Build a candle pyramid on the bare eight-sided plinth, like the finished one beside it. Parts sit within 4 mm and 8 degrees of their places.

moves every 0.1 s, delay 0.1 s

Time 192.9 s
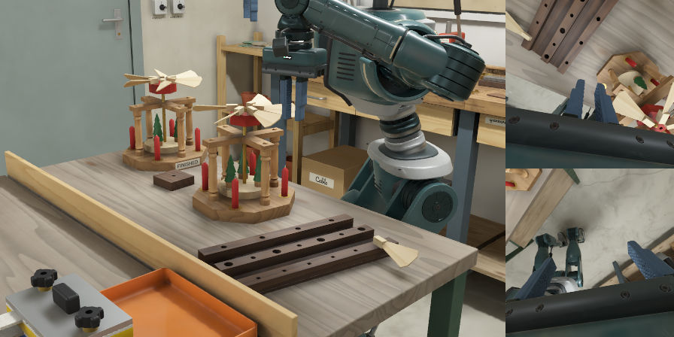C519 R497537709501600501483500598110e538516762 L522570521500600501410499543022e590544506

L537538469501469502500
L538540472501470502500
L538541474500470502500
L537540474500470502500e551513521
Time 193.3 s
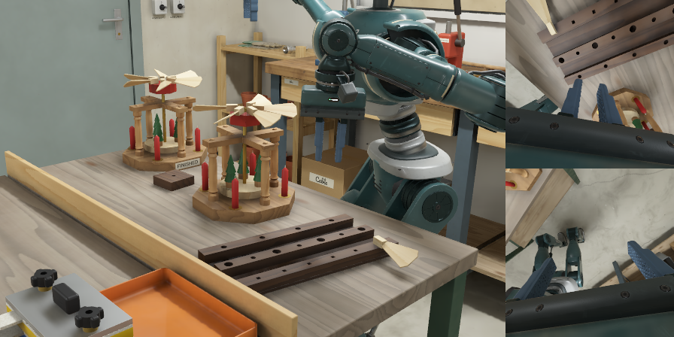C519 R497537709501600501483500598110e538516762 L538587509496600501400496498024e611558511

L537539473500471502500e549503523
L536536474500473502500e540505523
L531532478500476502500e531510521
L523525483500482501500e519508515
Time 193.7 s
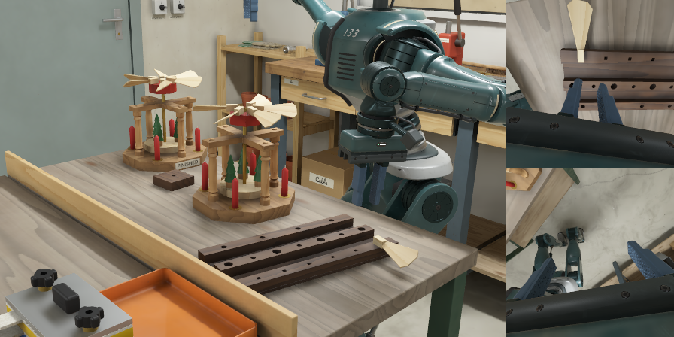C519 R497537709501600501483500598110e538516762 L553601499493600499408493462024e626560519

L515517489500488501500
L506511496
L501506500
L499502500
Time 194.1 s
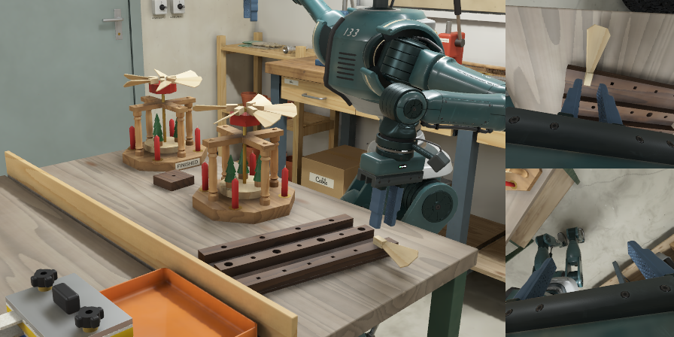C519 R497537709501600501483500598110e538516762 L558608495492600498415492449024e632562524

hold
L500500500
hold
L500505500
L500515500
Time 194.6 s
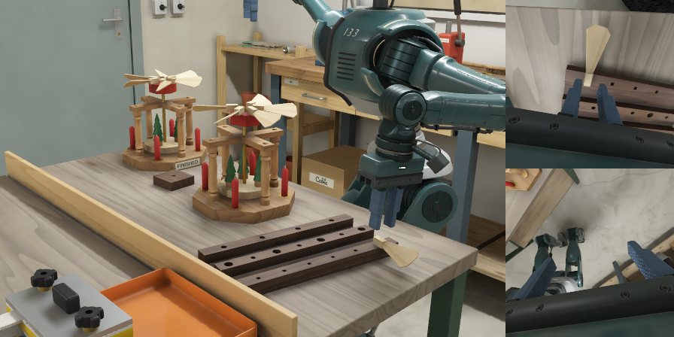C519 R497537709501600501483500598110e538516762 L558609495492600498414492449024e632562524

L500521500
L500519500
L500513500
hold
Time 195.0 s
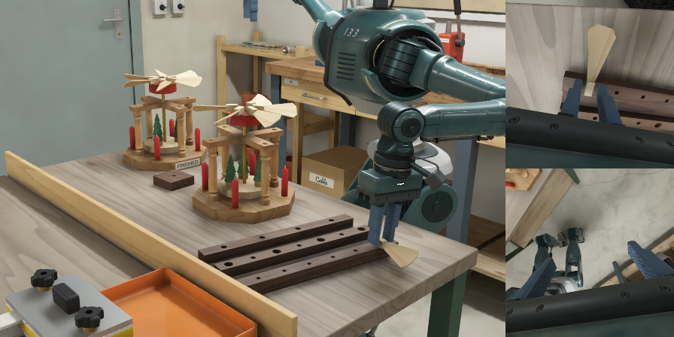C519 R497537709501600501483500598110e538516762 L558616495492600498414492449024e632562524

L500501500500500500476
hold
hold
hold
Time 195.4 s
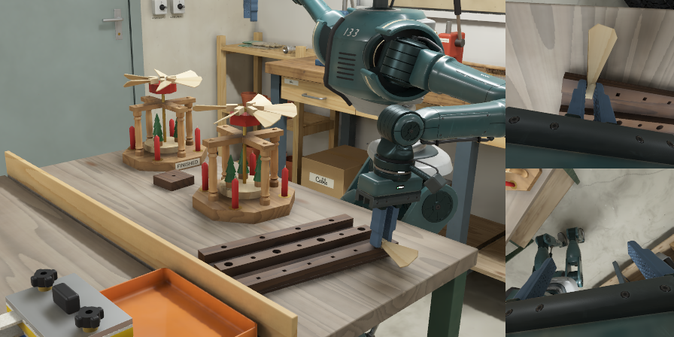C519 R497537709501600501483500598110e538516762 L558617495492600498414492449013e632562524

hold
hold
L500494500e499503500
L500484500e499504500
L497475504500504500500
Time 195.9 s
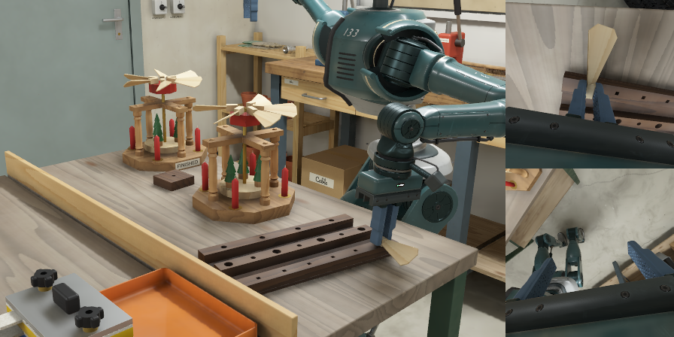C519 R497537709501600501483500598110e538516762 L558615495492600498414492449012e632562524

L491468510500512500500
L483465518499523500500
L476467526499532500500e482494486
L472469531500537500500e473493482
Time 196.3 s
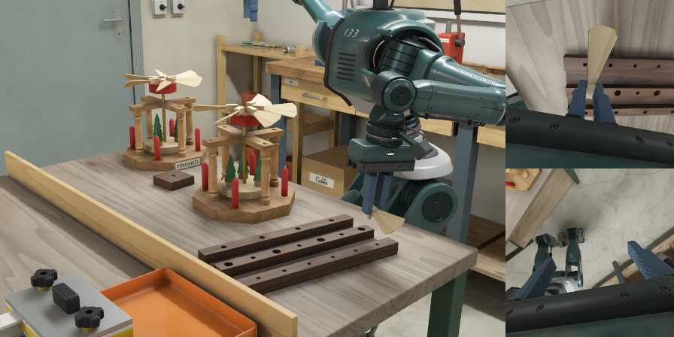C519 R497537709501600501483500598110e538516762 L552602501491600499405491471012e629561522

L471469532500539500500e470492481
L471469532500539500500e467490481
L471469532500539500500e463487482
L472469531500538500500e461484483
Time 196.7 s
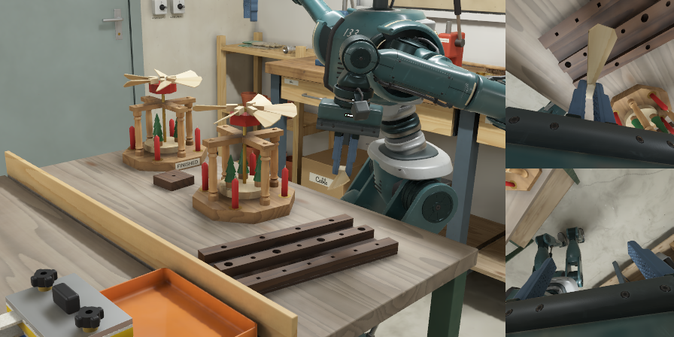C519 R497537709501600501483500598110e538516762 L540588514493600504404492528012e617557514

L472469531499539500500
L472469532500539500500
L471468532500539500500
L472469531500538500500
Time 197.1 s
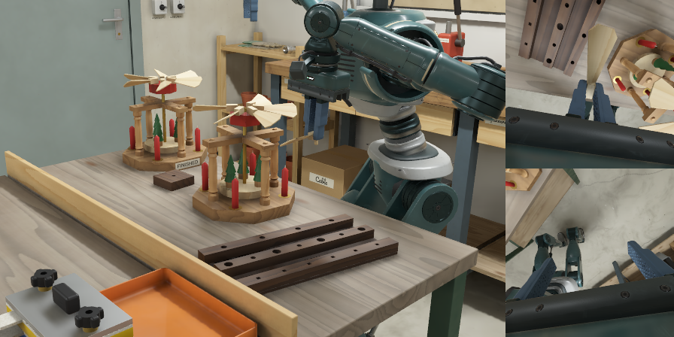C519 R497537709501600501483499598110e538516762 L525573530497600507442492581012e594547506

L472469531500538501500e454474500
L472471531500539501500
L472473530500539501500
L471480530500538500500
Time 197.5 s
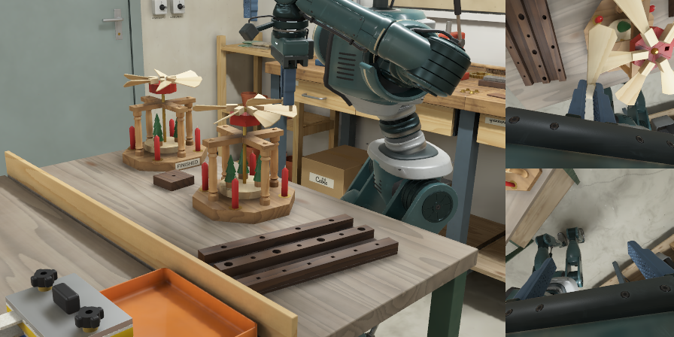C519 R497537709501600501483500598110e538516762 L515561542500600508488492599012e579539507

L471489531500538500500
L472496531500539501500
L472499531500539501500e465485516
L472501530500539501500e468483518
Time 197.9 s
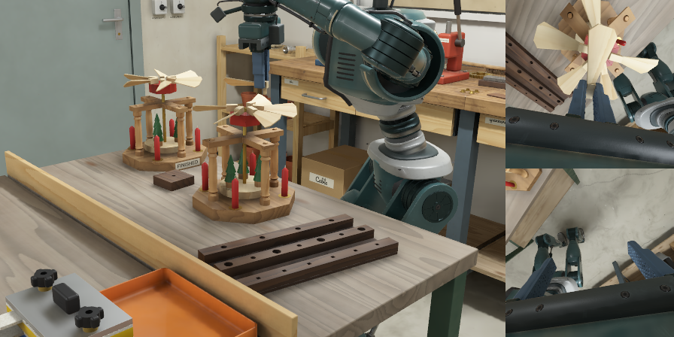C519 R497537709501600501483500598110e538516762 L502557555503600506544493589012e560532512

L472502530501538501500e469483520
L478509524501530501500e478488516
L487518513500517501500
L495520504500507501500
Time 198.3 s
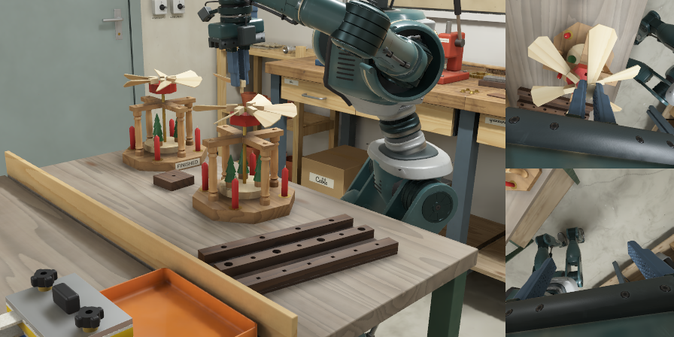C519 R497537709501600501483500598110e538516762 L492560566505600504581493558012e547525519

L499514501
L500508500
L500503500500500500500
hold
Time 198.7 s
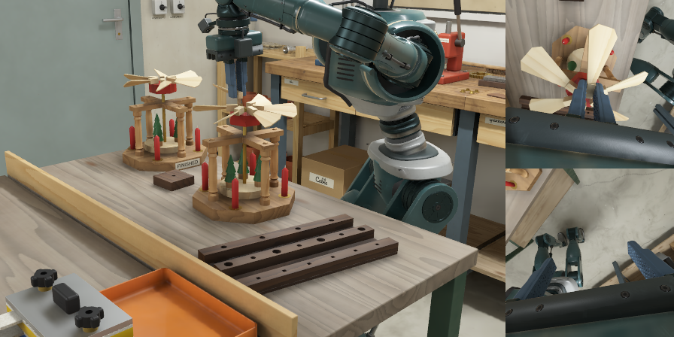C519 R497537709501600501483500598110e538516762 L491565567505600504583494555012e546527519

hold
L501504499501499500500
L501507499502499499500
L500507499
L499504500501499500500
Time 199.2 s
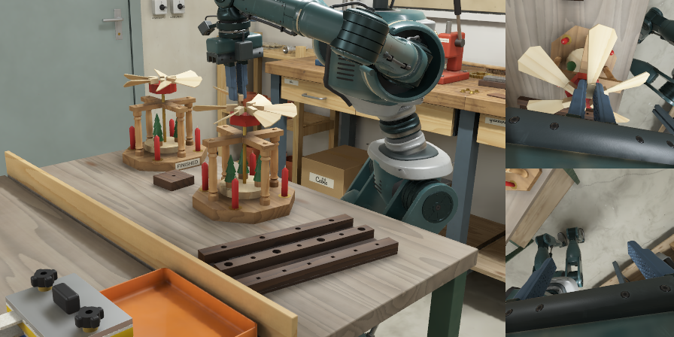C519 R497537709501600501483500598110e538516762 L491567567505600506583492556012e546528519

L500503500
L500504500
L500508500500501500500
L500510500
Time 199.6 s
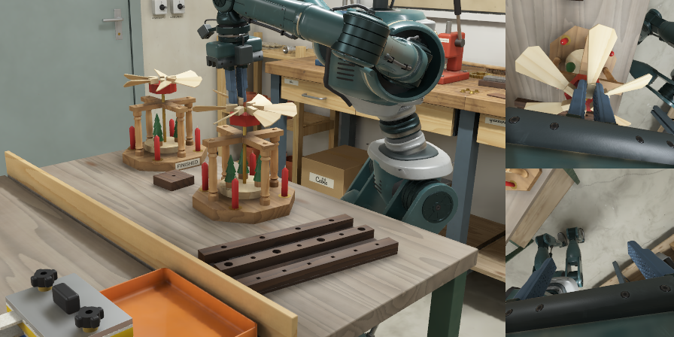C519 R497537709501600501483500598110e538516762 L491569566505600507582492556012e547529518

L500507500
hold
hold
L500501500500501500510
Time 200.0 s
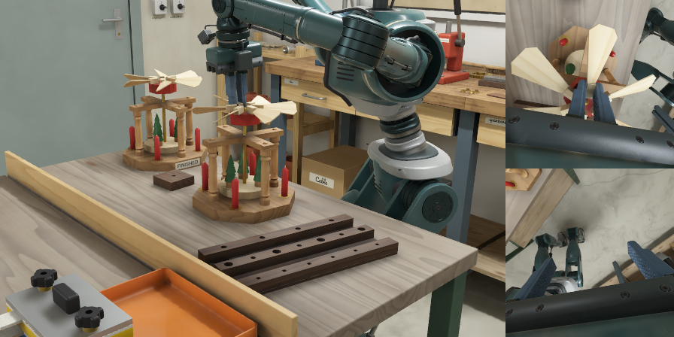C519 R497537709501600501483500598110e538516762 L491571567505600506583492556012e547530518

L500501500500501500505
L500501500500500500500
hold
L500494500
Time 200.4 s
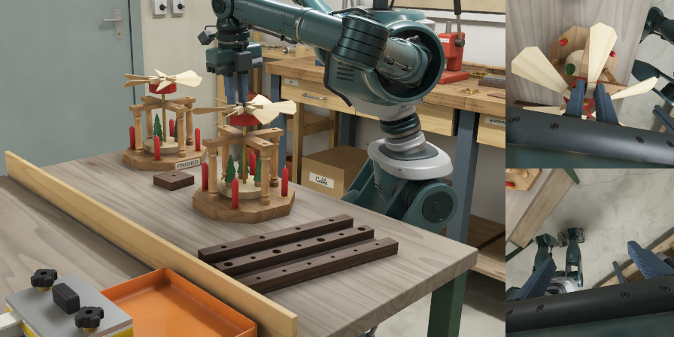C519 R497537709501600501483500598110e538516762 L491571566505600506583492555017e547530518

L500485500
L503474500
L508465500
L518465499500500500523e510485499
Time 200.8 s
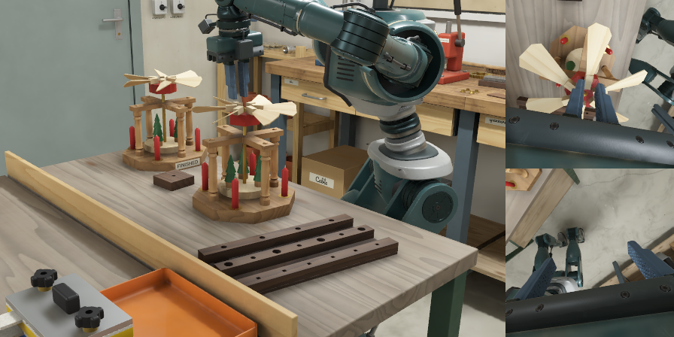C519 R497537709501600501483500598110e538516762 L492564566505600506583492555017e547528519

L533475498
L543485497
L546492497
L541496498
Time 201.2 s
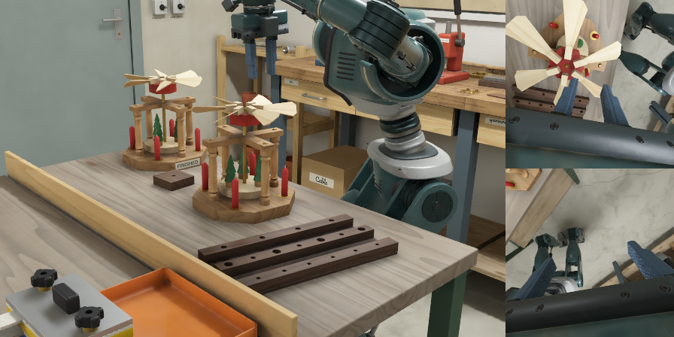C519 R497537709501600501483500598110e538516762 L506553566505600507583492555040e554525516

L532498498
L521498499
L510499499
hold
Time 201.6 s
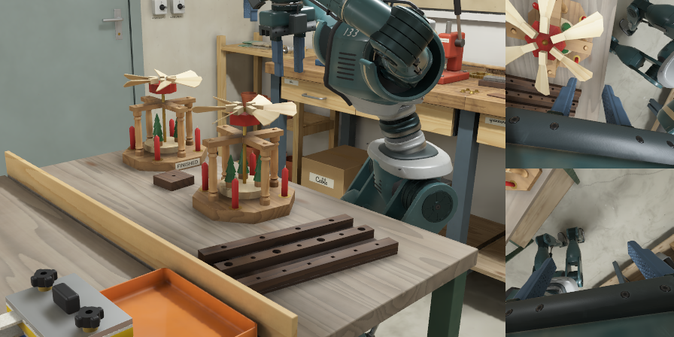C519 R497537709501600501483500598110e538516762 L518552565505600507583492555040e563527512

hold
hold
hold
hold
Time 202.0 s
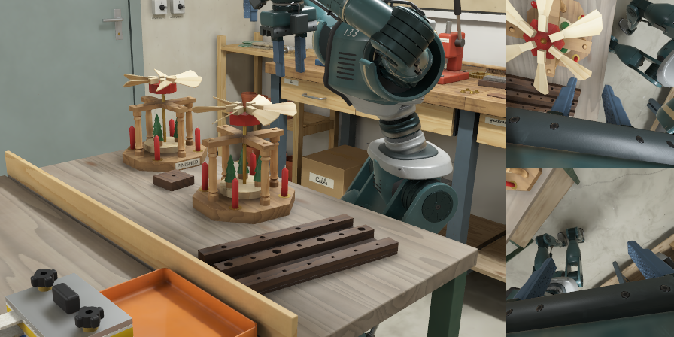C519 R497537709501600501483500598110e538516762 L518552565505600507583492555040e563527512

hold
hold
hold
hold
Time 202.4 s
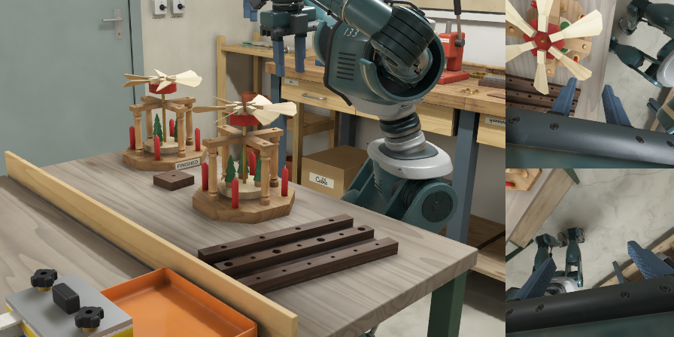C519 R497537709501600501483500598110e538516762 L518552565506600507583492555040e563527512

done
